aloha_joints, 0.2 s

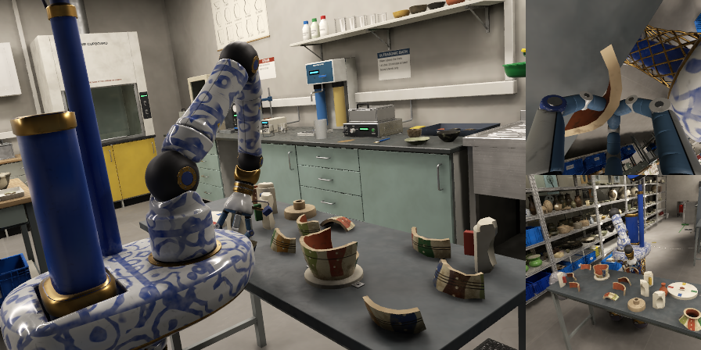R joints -11 42 26 119 -7 48 -141, 276 201 68, -46 -7 -88, -89 -3 46, 6, tips 0 -19 131, 6 4 130, -6 4 130. Torso joints 574. Base. Camera -279 -873 499, 53 82 -20, 82 -56 -13
[-0.197, 0.734, 0.461, 2.072, -0.125, 0.842, -2.466, 0.04, 0.000, -0.019, 0.131, 0.006, 0.004, 0.130, -0.006, 0.004, 0.130, 0.574, 0.000, 0.000, 0.000]

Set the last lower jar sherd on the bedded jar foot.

[-0.130, 0.601, 0.503, 2.100, -0.064, 0.927, -2.462, 0.00, 0.000, -0.007, 0.122, -0.007, -0.005, 0.117, 0.008, -0.005, 0.117, 0.575, 0.000, 0.000, 0.000]
